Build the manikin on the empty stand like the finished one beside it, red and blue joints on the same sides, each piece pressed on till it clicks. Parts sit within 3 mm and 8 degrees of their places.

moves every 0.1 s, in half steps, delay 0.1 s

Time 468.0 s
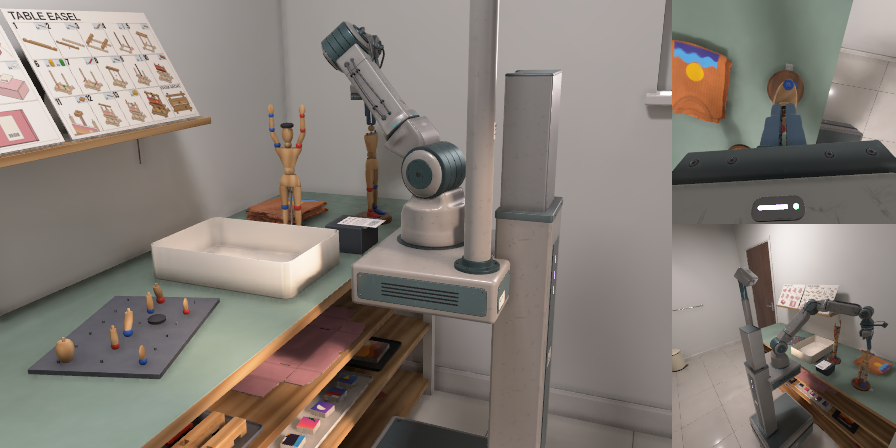C516 R523559754505597523598500481005e503500655

hold
R499502498
R501504497501500502500
R502508499
R500510500
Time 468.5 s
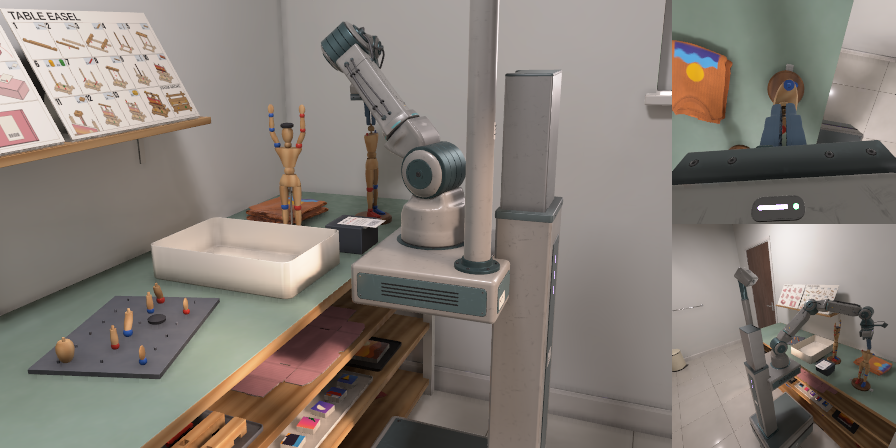C516 R523559754504597524598500481005e503500654

R500514500
R500522500
R499532498
R498540496497500499500
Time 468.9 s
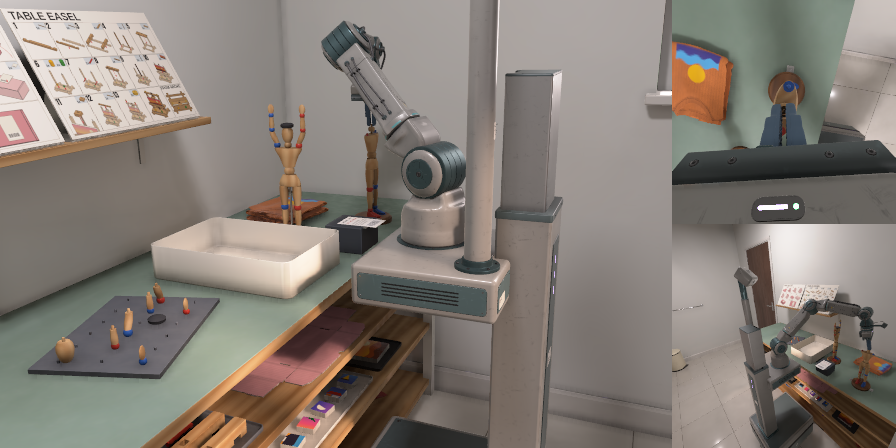C516 R523559755504597525598501481005e503500654

R498540496
R497538499
R498528501
R499518503
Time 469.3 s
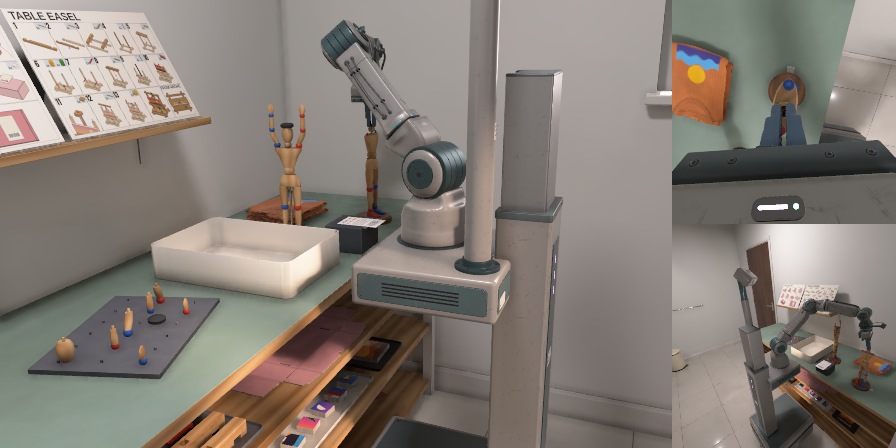C516 R523560754504596526598501481005e503500654

R499516503
hold
hold
R500508500
R500500500
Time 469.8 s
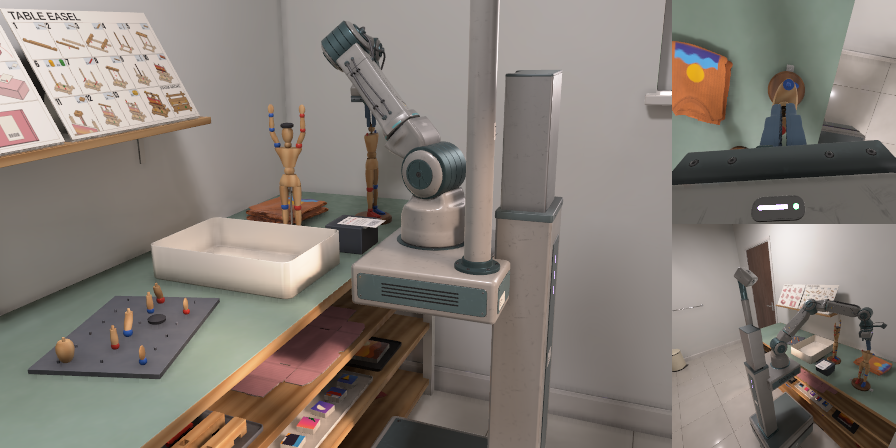C516 R523560754504597525598501481005e503500654

R500496500
R500492500
hold
hold
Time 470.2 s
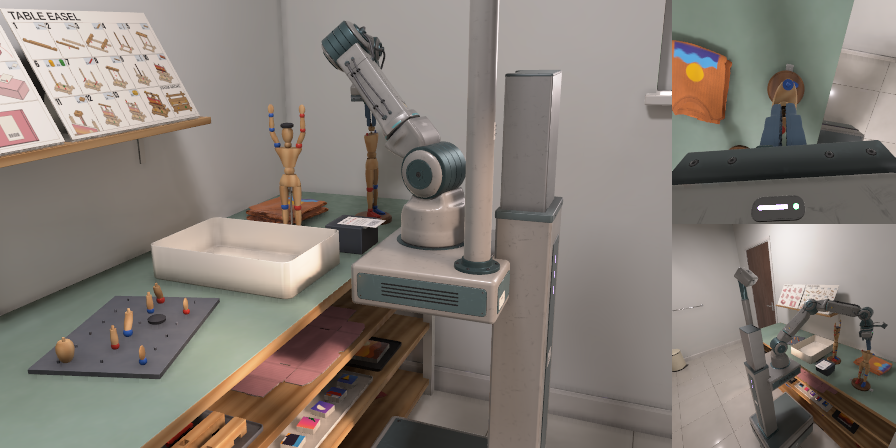C516 R523559754504597524598500481005e503500654

hold
R499504498494500501500
R499506498490500503500
R500510500
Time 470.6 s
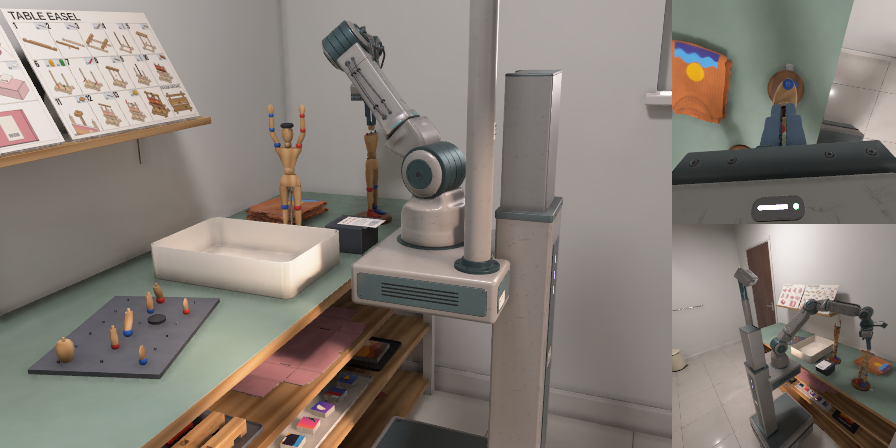C516 R523559754504597523598500481005e503500654

R500510500
R500512500
R500520500
R500532500
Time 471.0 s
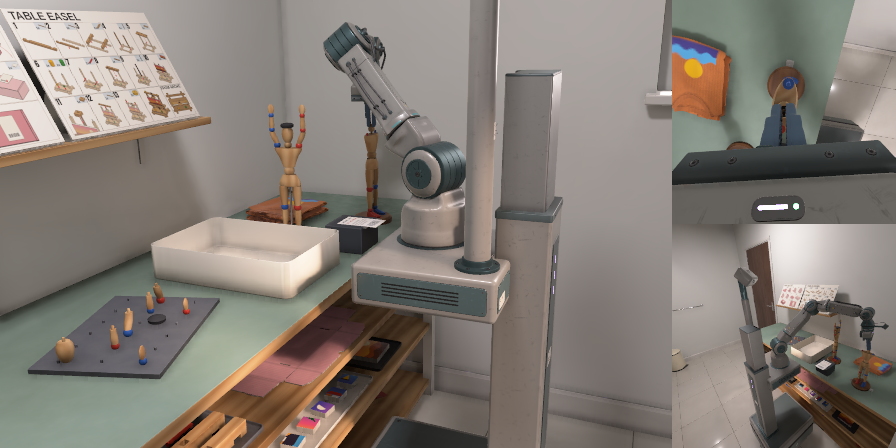C516 R523560754503598520598501481005e504501656

R500542500497500499500e486516507
R498544501
R499542503
R497532504
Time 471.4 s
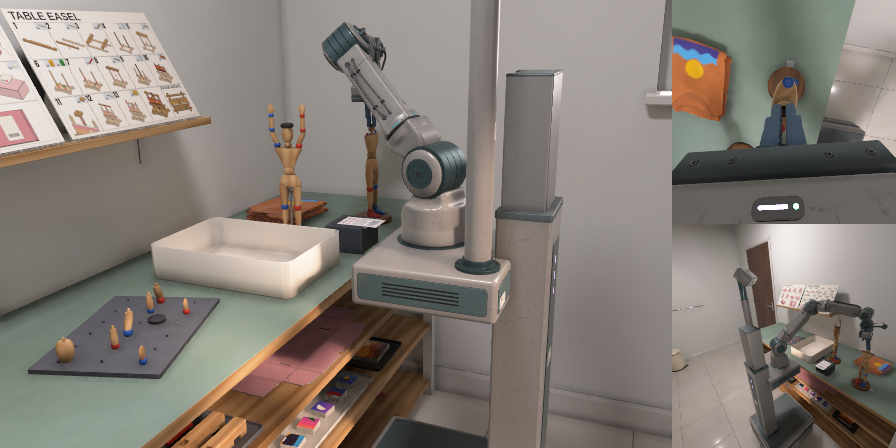C516 R523560753503598522598501481005e503501656

R500524504
R500522504
hold
hold
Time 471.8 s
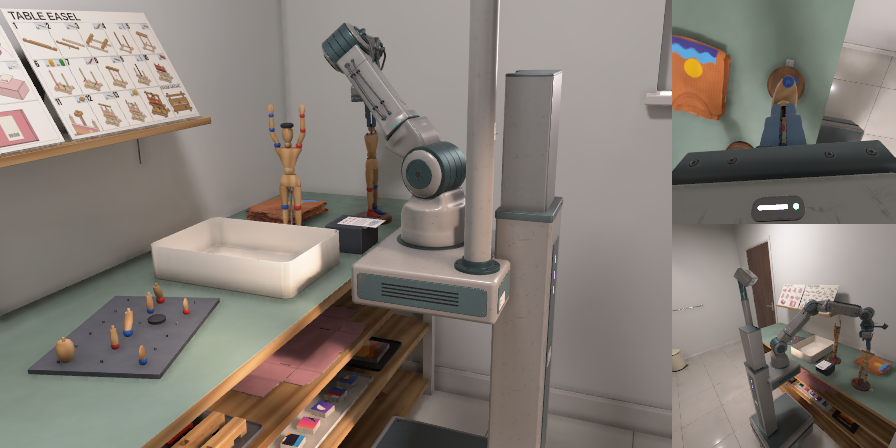C516 R523560753503598520598501481005e503501656

R501510502
R500500500498500501500
R500494500492500502500
R500492500487500504500
R498496501482500504500
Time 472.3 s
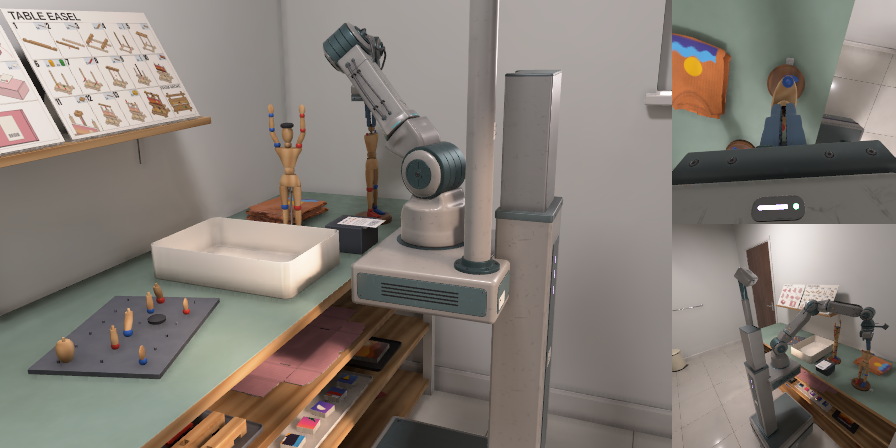C516 R523560753503598518598501481005e504501657

R498498501486500502500
R497498499492500502500
hold
hold
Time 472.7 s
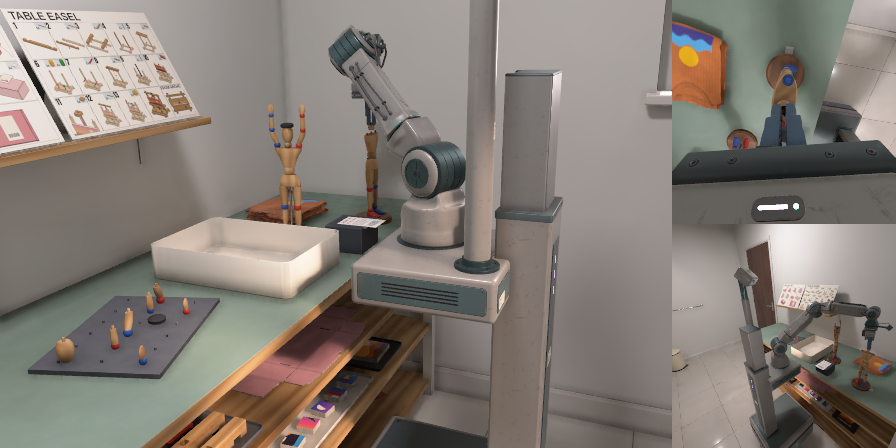C516 R523559754501600508598501480005e507504662

hold
R500504500
R500506500
R500508500
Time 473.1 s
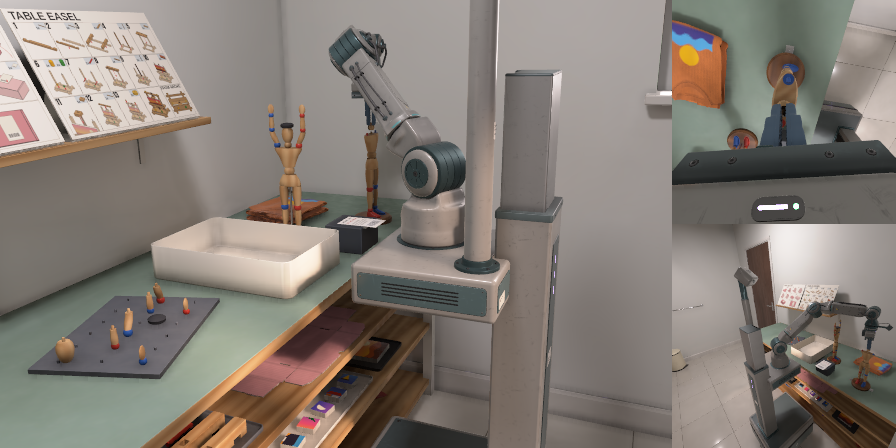C516 R523559753500600508598501480005e507504662

R500510500
R500512500
R500516500
R500522500
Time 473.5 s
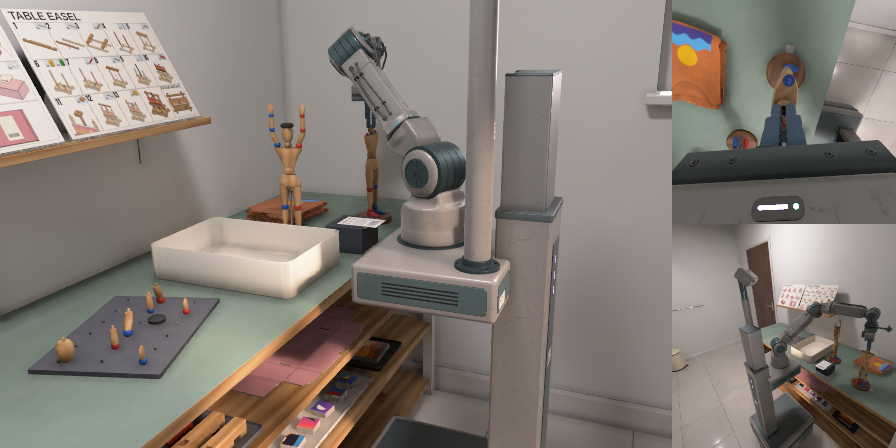C516 R523562753500600508598501480005e507504662

R500524500
R500524500
R498522501
R498514501
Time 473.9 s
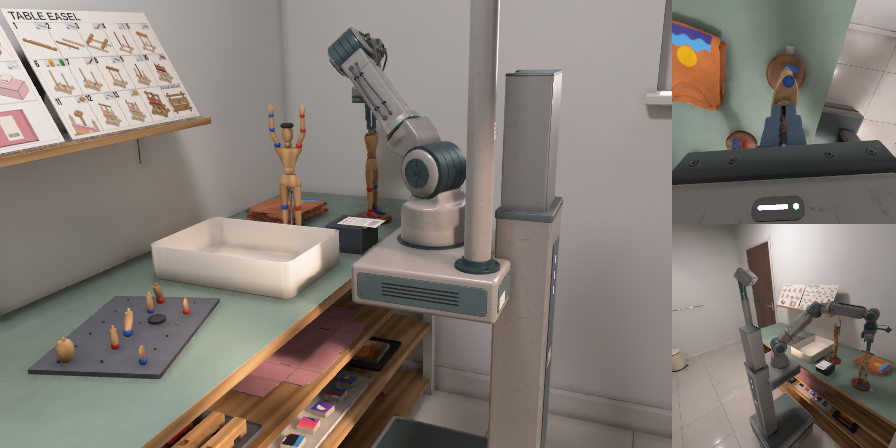C516 R523562753500600509598502480005e506504662

R498506501
R500504500
R500502500
hold
hold
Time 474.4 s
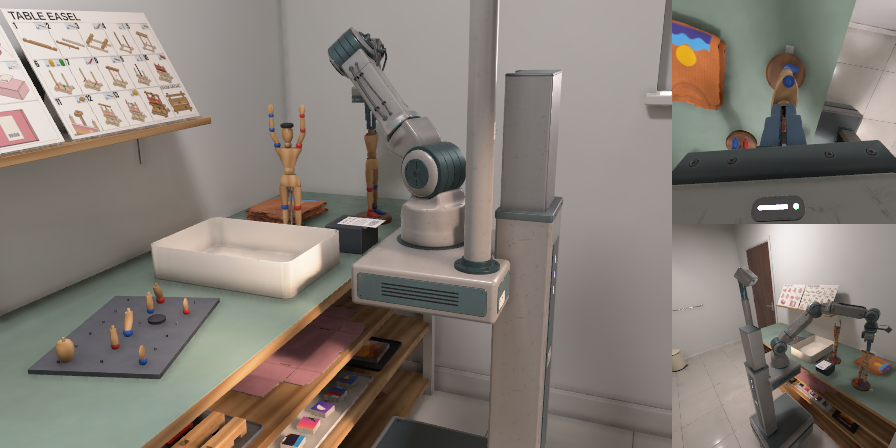C516 R523562753500600508598501480005e507504662

R500502500500500500510
R500500500500500500508
R501496497
R502486490
R504472471
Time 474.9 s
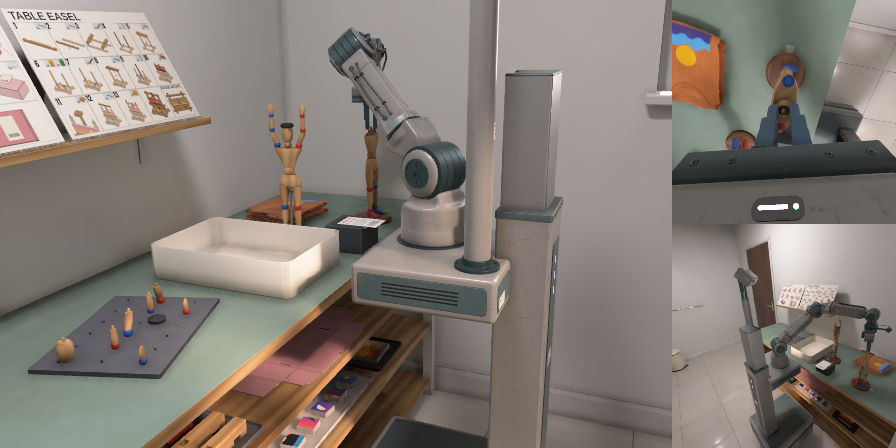C516 R523562753500600508598501480013e507504662

R501462451e492466455
R488458424500498500500e484452425
R470462401500494500500e485440399
R454470380502490499500e490434374
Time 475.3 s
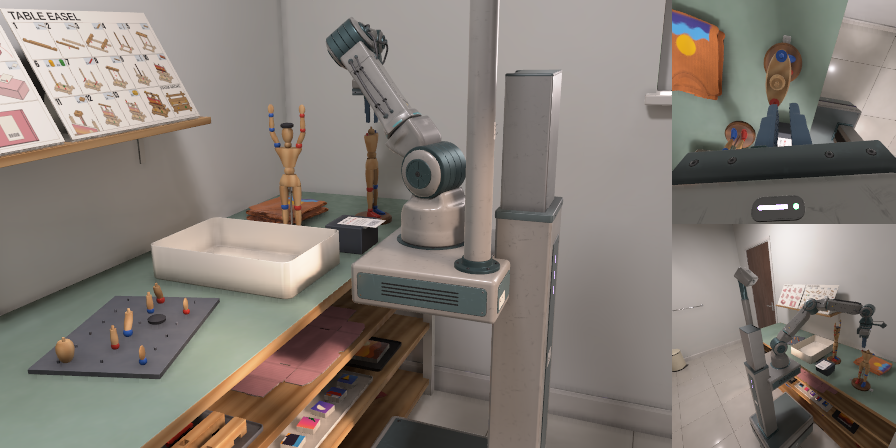C516 R523555744500600508598501481013e505497652

R442478370502486499500e502436361
R434488367502482499500e524440360
R431494371502478499500e574434371
R430502376504474498500e630430400
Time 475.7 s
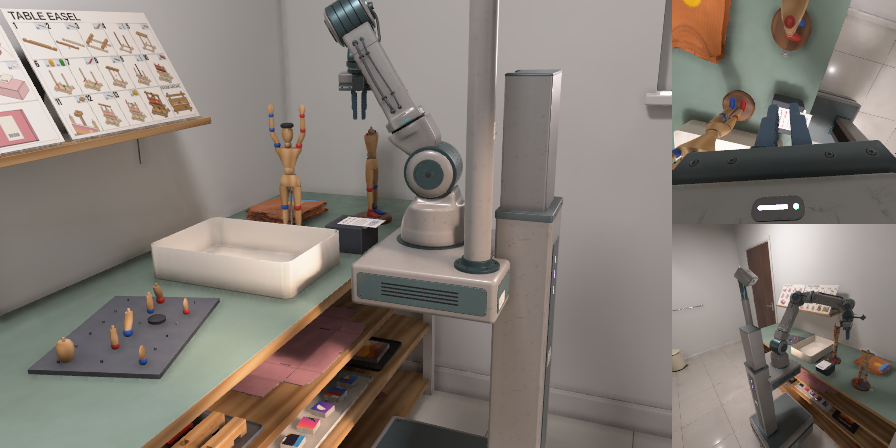C516 R511551718499599510600502491013e506484624

R428504382504470498500e670440438
R422508380504466500500
R419510377505460502500
R415514374505458502500
